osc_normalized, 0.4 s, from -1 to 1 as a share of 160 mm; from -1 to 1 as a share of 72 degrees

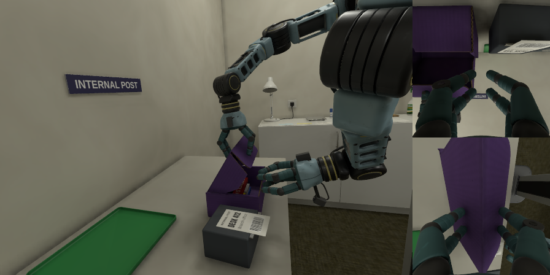R 451 21 187, -11 -1 -99, -99 -4 11, 55, tips 19 -35 131, 19 37 131, -19 37 131, -19 -34 131. L 351 146 145, 96 2 -28, -2 100 1, 16, tips 19 16 131, 19 -16 131, -19 -16 131, -19 17 131. Base. Camera 286 673 382, 38 -90 -20, -92 -37 -9

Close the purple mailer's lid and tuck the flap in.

[-0.067, -0.024, -0.134, 0.004, -0.115, -0.001, 0.28, 0.000, 0.000, 0.000, 0.000, 0.000, 0.000, 0.000, 0.000, 0.000, 0.000, 0.000, 0.000, 0.000, 0.000, 0.000, 0.000, 0.000, 0.000, 0.72, 0.000, 0.000, 0.000, 0.000, 0.000, 0.000, 0.000, 0.000, 0.000, 0.000, 0.000, 0.000, 0.000, 0.000, 0.000]
